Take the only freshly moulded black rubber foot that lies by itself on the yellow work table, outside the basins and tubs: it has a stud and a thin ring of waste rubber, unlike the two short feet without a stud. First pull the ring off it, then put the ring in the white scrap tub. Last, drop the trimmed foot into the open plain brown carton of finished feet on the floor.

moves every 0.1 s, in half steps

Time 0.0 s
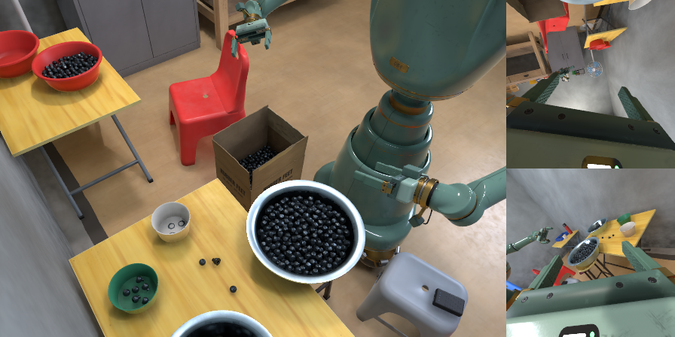C551 R506687526493510401407536511110e568638582 L578681392427525563433456440110e681649389

hold
E510496
E536486
E569472
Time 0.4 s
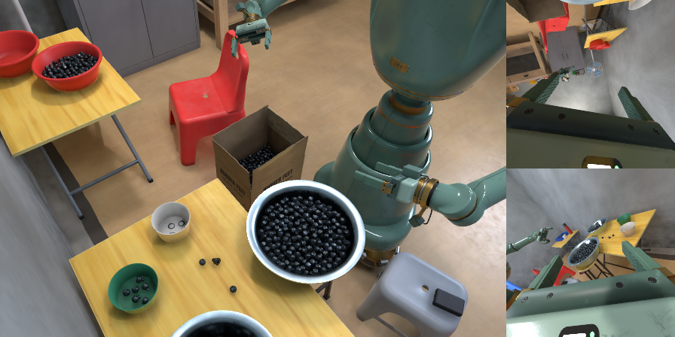C551 R506687526493510401407536511110e568638582 L578681392427525563433456440110e681649389

E599460
E612454
E605457
E578469
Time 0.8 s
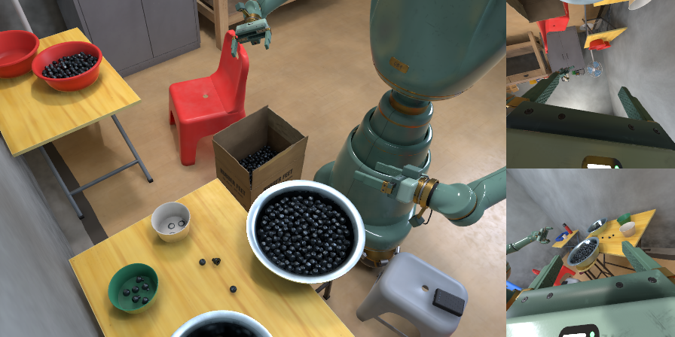C551 R506687526493510401407536511110e568638582 L578681392427525563433456440110e681649389

hold
hold
hold
hold
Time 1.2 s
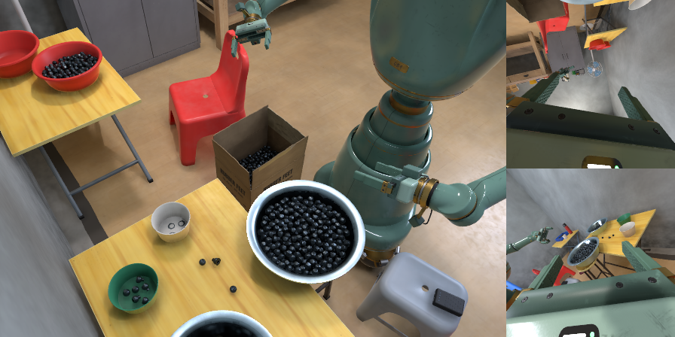C551 R506687526493510401407536511110e568638582 L578681392427525563433456440110e681649389

hold
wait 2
R500492482501496488460 L494494499496500499460
R500484461502492472460 L485488495492502500460
R500470434502488453460 L475482490486504499460
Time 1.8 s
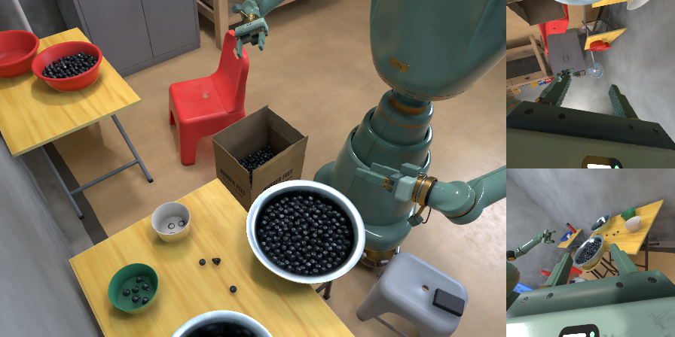C551 R506685521498512401413548508070e567637582 L576679392427528563433454442062e680649388

R501462414504484437462 L466478488480504498460
R500456398507482430500 L456470484474504496464
R502452392512480427500 L449464482470506497500
R502450390518478428500 L445462480468506497500
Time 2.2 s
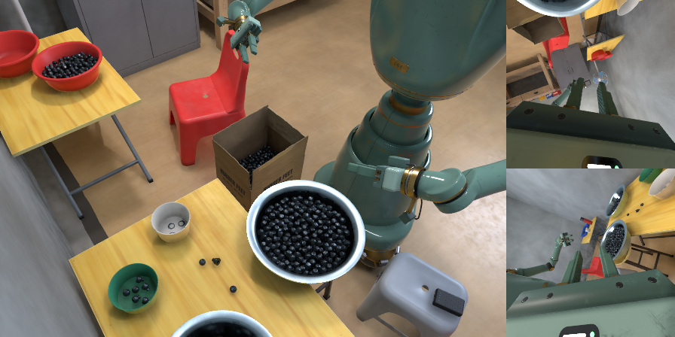C551 R507676499519514403447585502032e557634580 L566673388430541559430445455026e674645382

R502452392524478431500 L443460479466508496500
R499452393528480439500 L443458479466508496500
R499452393535482444500 L441458479466506496500
R499454393540484450500 L442458477466506496500
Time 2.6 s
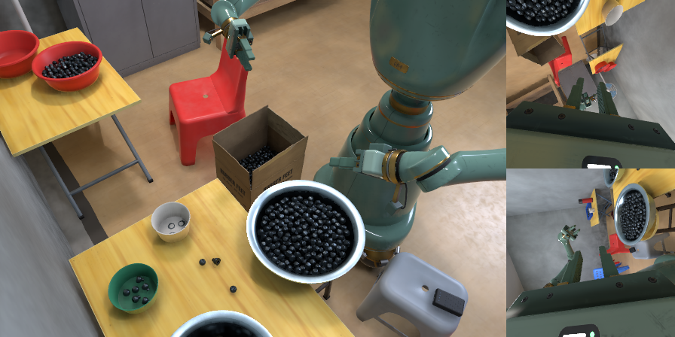C551 R507666476541522411486597518032e541631569 L554665384434556550426438473026e662639374

R499454393545486457500 L442458477466506496500
R497454393549490464500 L444456477466506496500
R497456393552496471500 L444456477466506496500e434460485
R495458392554502477500 L442456477466508496500
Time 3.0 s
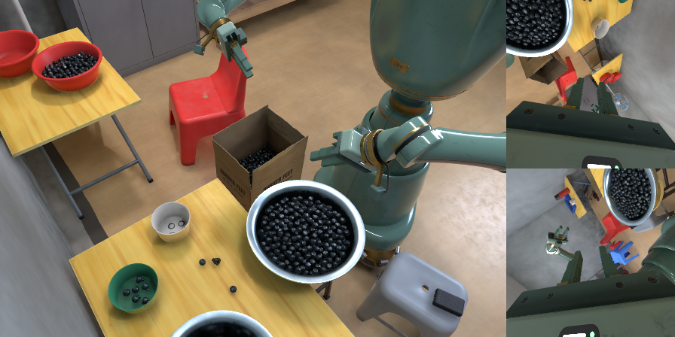C551 R507657454554540426508586551032e527627550 L541655379438569538423436492026e648630369

R495458394554506486500 L442458477466508496500
R493458394555514492500e458460392 L442456475466506496500
R491456393554520498500 L442456475466506498500
R489456395550528505500 L442456475466506498500
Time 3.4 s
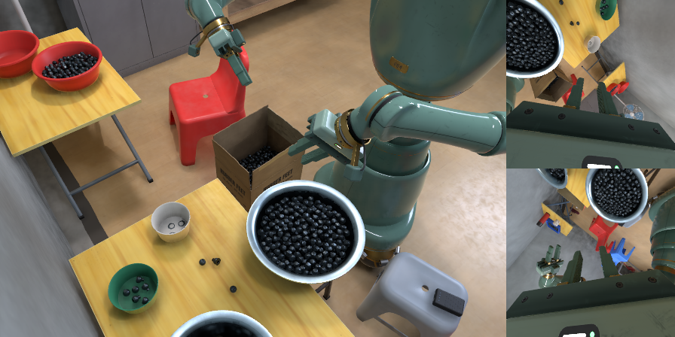C551 R505649431549564441518559579032e518618527 L529647374442578523422438512026e633620368

R487456395546534512500 L442458477466508496500
R485458392543542518500 L442462477464508496500
R485458392538546521500 L442466477466506496500
R484462396527552525500 L446476478468504497500
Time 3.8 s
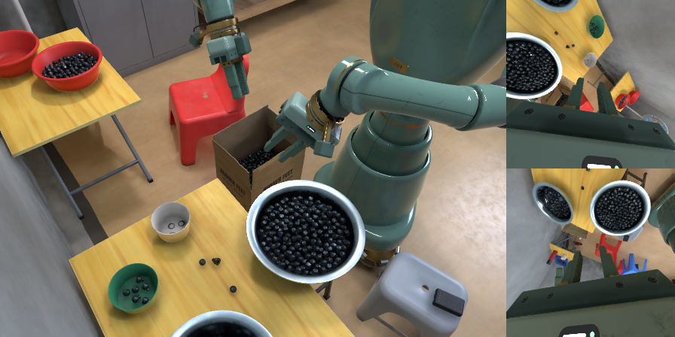C551 R502640409523585453537537585032e517604504 L516639368445584506421446530026e619607371

R483470404518554529500 L453490481472504498500
R484496423512550529500 L466506486480504500500
R488520444509542525500 L477518491487504501500
R491530465506530518500 L487520495492502500500
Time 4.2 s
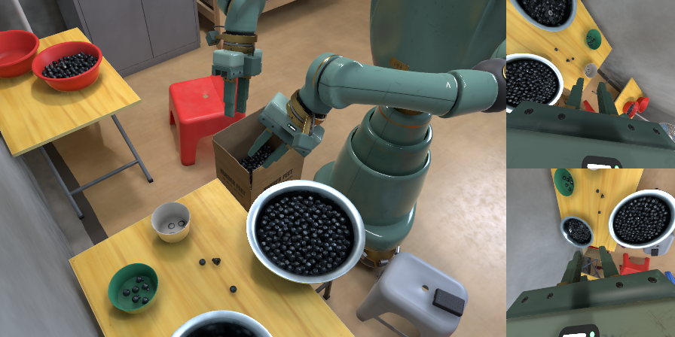C551 R499640394492590458556539573032e523598487 L510641365446584496422452540026e611603376

R496526481504518511500 L492516498494500501500
R500516492501510506500 L496506501
hold
hold
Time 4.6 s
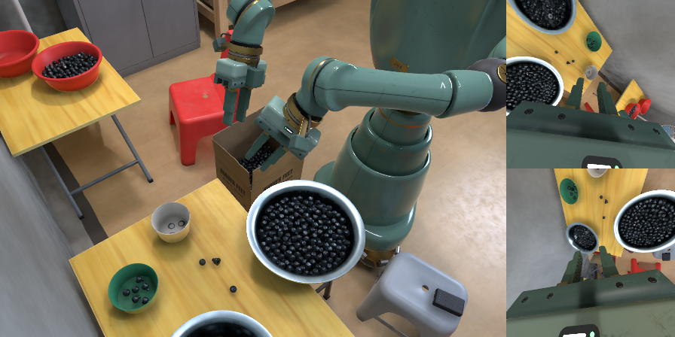C551 R498643392485590460559541570032e526598484 L509642365446584494422452540026e610604377

hold
hold
hold
R502498502
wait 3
R502500500
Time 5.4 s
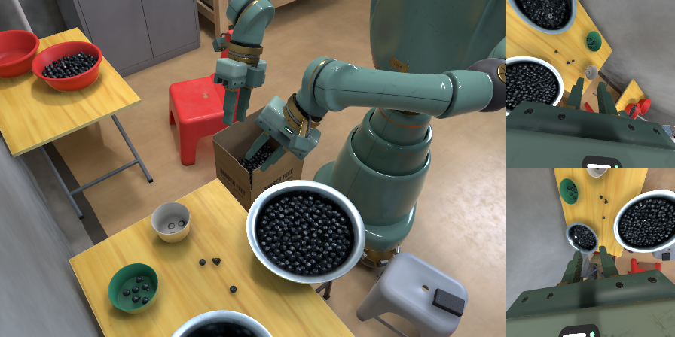C551 R498643392485590460559541570032e526599484 L509643365446584495422452540026e610604377

R502506500e500510500 L502506500e498506500
R502516500e496518499 L502514500e499510494
R500524500e492524500 L500524500e501516488
R498528500e487530501 L500530500e499524485
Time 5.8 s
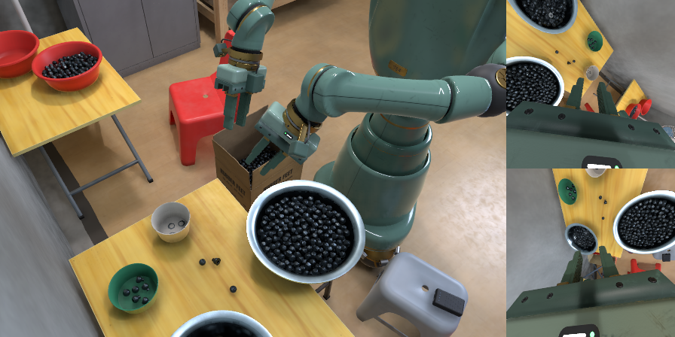C551 R498647392485590460559541570032e525602484 L509647365446584494422452540026e610606376

R500536500e485536503 L500536500500500498500e500530484
R502544502e483544502 L502544500e500536482
R500550502500500498500e485548503 L500550500e500540482
R500548500e485548501 L500548500e500542482
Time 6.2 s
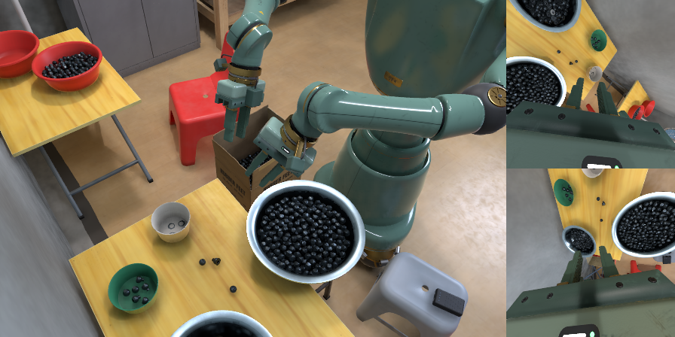C551 R498657392486591460559540570032e522611485 L509657365447584495421453540026e610613373

R500546500e485548501 L500546500e500542482
R500542500e483546502 L500542500e500540482
R500544500e483546502 L500544502e500542482
R502544500e483548502 L502544500e500544480
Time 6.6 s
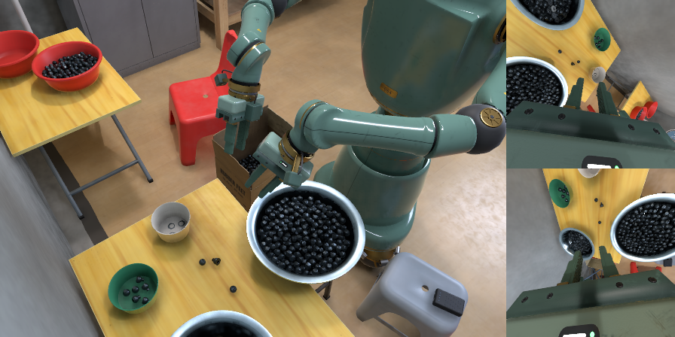C551 R498667392486591460559540570032e518621485 L508667365447584495421453540026e610622369

R502540500e483546502 L502540500e500542480
R500540500e484544500 L502540500e498540481
R500540502e484544500 L502540500e498538483
R502540500e484544500 L500540502e498538483
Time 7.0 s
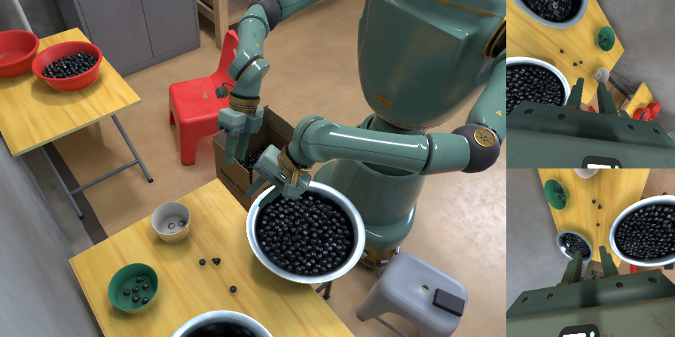C551 R498676392486591460559540570032e515631486 L509675365447584495421453540026e610631365

R502538500e484542500 L500538502e498538483
R500538500e484542498 L500538500e498540483
R500538500e484544498 L500538500e498538483
R502536500e482542498 L502536500e496536481
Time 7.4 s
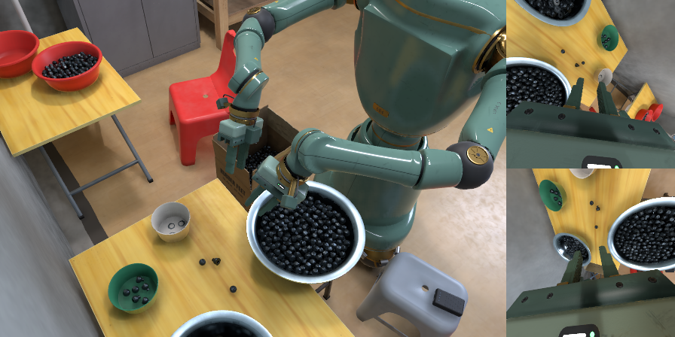C551 R498684392486591460559540570032e511640486 L508684365447584495421453540026e610639361

R502540500e482544500 L502540500e498540481
R500542502e482546498 L502542500e496542481
R500540502e482546498 L500540502e496540483
R500538500e482544498 L500538502e496540483
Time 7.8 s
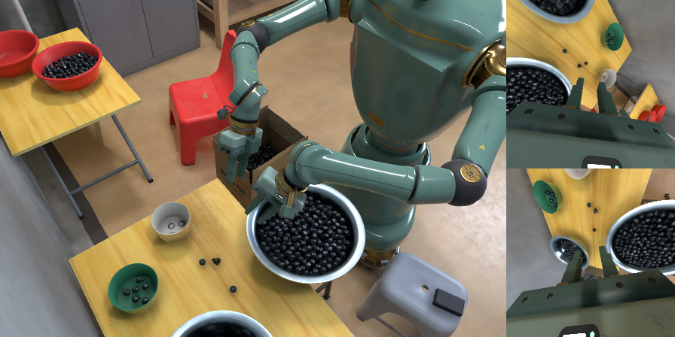C551 R498693392486591460559540570032e507649486 L508692365447584495421453540026e610647357

R502538500e482544496 L502538500e496540483
R502538500e482546498 L502538500e496540481
R500540500e482548498 L500542500e494540480
R500540500e480546496 L500540500e494540480
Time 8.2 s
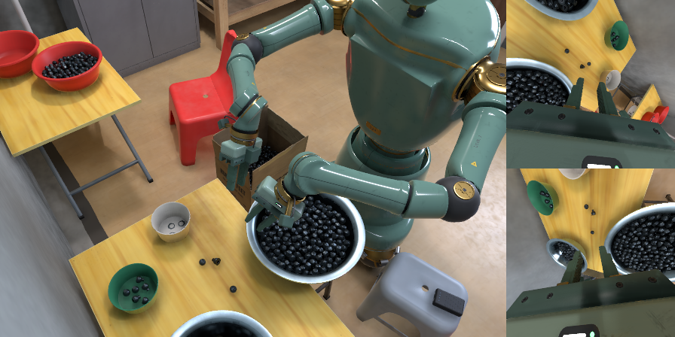C551 R498702392486591460560540570032e504659486 L508701365447584495421453540026e609656353

R502540500e480548496 L502540500e494542480
R502542500e480548496 L502538502e494544480
R500544502e482550496 L502544502e494544482
R500540502e482546496 L500540500e494540482
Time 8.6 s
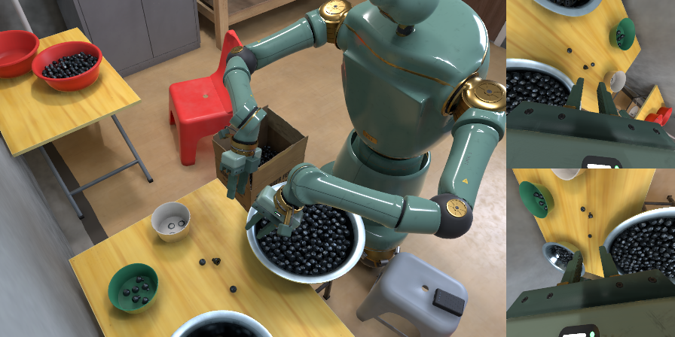C551 R498711392486591460560540570032e499669486 L508710365447584495421453540026e608665349

R502538500e482546496 L502538500e494540482
R502540500e483548494 L502540500e494542482
R502540500e482548496 L502540500e494542482
R502536500e482546496 L500536502e494538482
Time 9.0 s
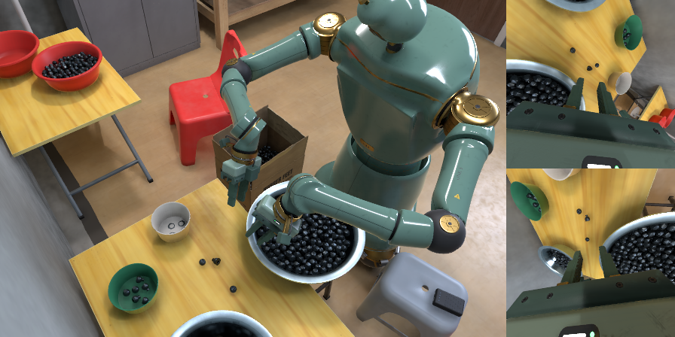C551 R498719392486591460559540570032e496679485 L509719365447584495421453540026e607674345

R502536502e483546494 L500536502e492538482
R500538500e483548494 L502538500e494540482
R500536500e483546494 L502534500e494538482
R502528500e481542494 L502528500e494534482
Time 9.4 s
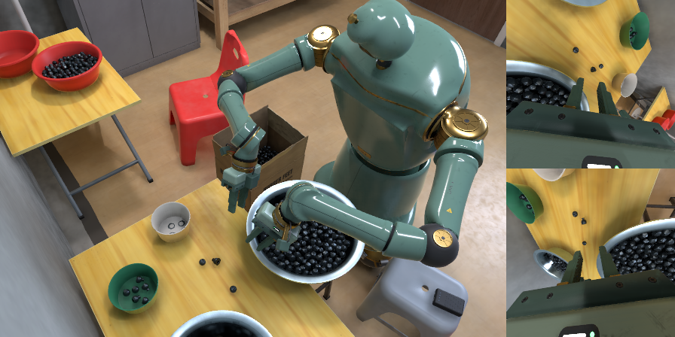C551 R498727392486591460559540570032e492689484 L509726365446584495422453540026e606682342

R502520502500500502500e483536494 L502520502e493528484
R502514502e489524495 L502514502e494518488
Re495512497 Le497506493
hold
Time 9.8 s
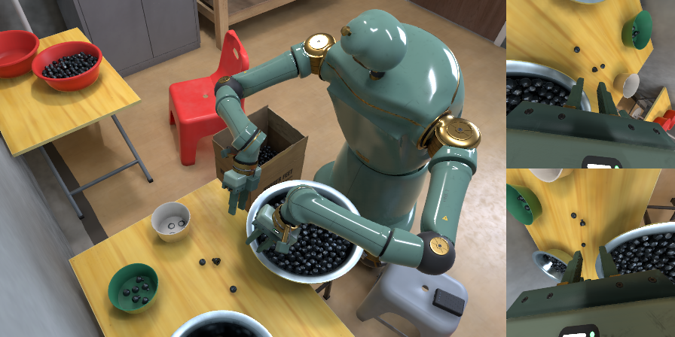C551 R498729392485590460559541570032e489694483 L509728365446584495422453540026e605685339

hold
hold
R494504488501498496500e502492492 L496498499500506502500
R485508476504496493500e502484480 L490494498497512503500
R472516461507496489500e510486463 L482492496497518503500
